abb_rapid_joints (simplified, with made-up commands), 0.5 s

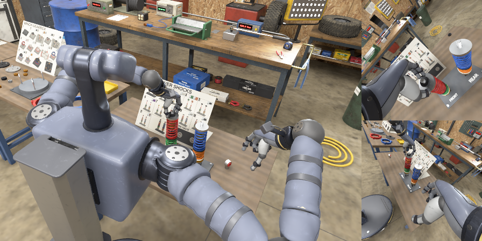R joints 85 121 -62 121 136 -82 -17, 261 -402 1122, -17 28 -94, 87 50 0, 48, tips 15 4 124, 15 90 125, 6 44 74, -10 40 66, -22 39 60. L joints 105 23 -94 114 67 -74 76, 485 -27 1036, 1 0 -100, -93 36 -1, 39, tips 18 -18 125, 23 -72 126, 5 -71 125, -10 -40 61, -22 -40 55. Torso joints 671. Base. Camera -372 -400 1687, 75 29 -60, 39 -92 5
T_ROB_R: MoveAbsJ [85.2,120.7,-61.5,120.6,135.8,-81.8,-17.1], v10, fine, tool0;
T_ROB_R: g_MoveTo 48.2;
T_ROB_R: Set_thumb [15.1,3.5,124.2];
T_ROB_R: Set_index [15.2,89.7,125.5];
T_ROB_R: Set_middle [6.3,43.7,74.1];
T_ROB_R: Set_ring [-10.1,40.0,66.2];
T_ROB_R: Set_little [-21.6,39.0,59.5];
T_ROB_L: MoveAbsJ [104.8,22.6,-94.5,113.8,66.7,-74.3,75.5], v10, fine, tool0;
T_ROB_L: g_MoveTo 38.7;
T_ROB_L: Set_thumb [17.6,-18.0,124.6];
T_ROB_L: Set_index [23.4,-72.5,125.6];
T_ROB_L: Set_middle [5.3,-71.0,125.4];
T_ROB_L: Set_ring [-9.8,-40.2,60.7];
T_ROB_L: Set_little [-21.9,-40.4,54.6];
Set_torso [670.8];
Set_base [0.0,0.0,0.0];

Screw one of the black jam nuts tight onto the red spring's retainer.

T_ROB_R: MoveAbsJ [85.2,120.6,-61.6,120.5,135.8,-81.8,-17.3], v10, fine, tool0;
T_ROB_R: g_MoveTo 47.9;
T_ROB_R: Set_thumb [15.1,3.6,124.3];
T_ROB_R: Set_index [15.2,89.9,125.5];
T_ROB_R: Set_middle [6.3,43.0,73.6];
T_ROB_R: Set_ring [-10.1,40.0,66.4];
T_ROB_R: Set_little [-21.0,39.2,59.0];
T_ROB_L: MoveAbsJ [105.3,17.0,-94.8,111.4,66.7,-85.0,92.7], v50, fine, tool0;
T_ROB_L: g_MoveTo 36.3;
T_ROB_L: Set_thumb [15.5,-20.5,124.4];
T_ROB_L: Set_index [24.4,-71.8,124.8];
T_ROB_L: Set_middle [5.7,-72.5,125.0];
T_ROB_L: Set_ring [-9.8,-40.2,64.7];
T_ROB_L: Set_little [-20.7,-39.1,59.4];
Set_base [0.1,0.0,0.0];
